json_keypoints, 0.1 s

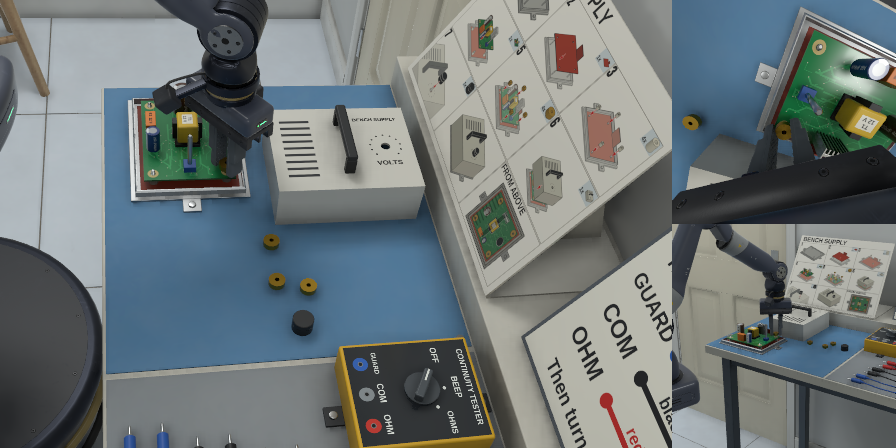R 515 -14 40, 0 0 -100, -82 57 0, 18. Base. Camera 654 -847 886, 1 67 -74, 98 12 13
{"arm": {"points": [514.4, -14.5, 160.1, 530.8, -25.4, 40.2, 499.2, -3.5, 40.1]}, "base": [0.0, 0.0, 0.000]}

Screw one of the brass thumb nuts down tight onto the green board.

{"arm": {"points": [515.3, -13.8, 160.6, 520.0, -23.1, 40.6, 511.4, -5.0, 40.6]}}
